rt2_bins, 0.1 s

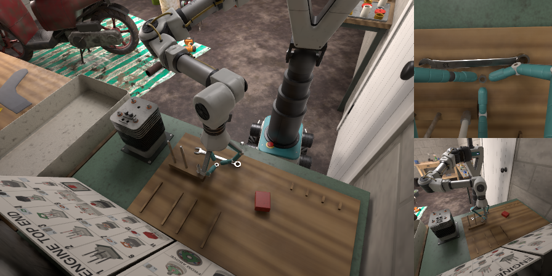R 528 -215 -2, 0 0 -100, 66 75 0, 22, tips 0 -17 167, 15 9 167, -15 8 167. Base. Camera 905 -74 662, -57 -25 -78, -32 94 -7

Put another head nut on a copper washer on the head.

0 128 128 127 128 128 128 224 128 128 128 128 128 128 128 128 128 128 128 128
